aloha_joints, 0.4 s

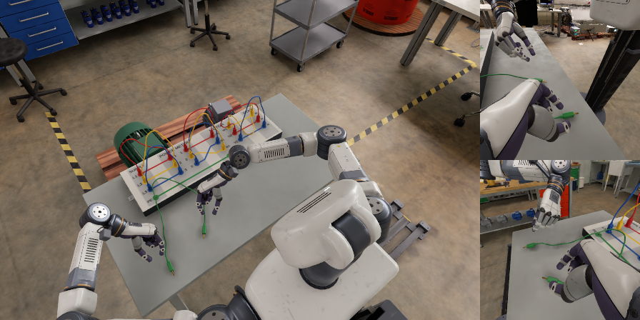R joints 71 36 -86 101 108 -43 8, 440 43 97, -52 37 -77, 58 82 1, 13, tips 15 27 124, 15 66 125, 7 44 74, -10 40 66, -21 39 60. L joints 63 53 -72 82 125 -100 -52, 413 264 82, -64 5 -77, 8 100 0, 13, tips 15 -28 124, 15 -67 125, 7 -43 74, -10 -40 66, -22 -39 59. Torso joints 706. Base. Camera 10 239 1043, 47 -36 -81, -58 -81 2
[1.096, 0.929, -1.256, 1.439, 2.174, -1.745, -0.900, 0.13, 0.015, -0.028, 0.124, 0.015, -0.067, 0.125, 0.007, -0.043, 0.074, -0.010, -0.040, 0.066, -0.022, -0.039, 0.059, 1.240, 0.620, -1.503, 1.771, 1.886, -0.747, 0.148, 0.14, 0.015, 0.027, 0.124, 0.015, 0.066, 0.125, 0.007, 0.044, 0.074, -0.010, 0.040, 0.066, -0.021, 0.039, 0.060, 0.706, 0.000, 0.000, 0.000]

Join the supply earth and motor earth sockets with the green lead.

[0.997, 0.923, -1.271, 1.484, 2.126, -1.638, -0.921, 0.13, 0.015, -0.028, 0.124, 0.015, -0.067, 0.126, 0.007, -0.043, 0.074, -0.010, -0.040, 0.066, -0.021, -0.039, 0.059, 1.240, 0.619, -1.503, 1.771, 1.885, -0.747, 0.149, 0.14, 0.015, 0.027, 0.124, 0.015, 0.066, 0.125, 0.007, 0.044, 0.074, -0.010, 0.041, 0.066, -0.021, 0.039, 0.060, 0.706, 0.000, 0.000, 0.000]
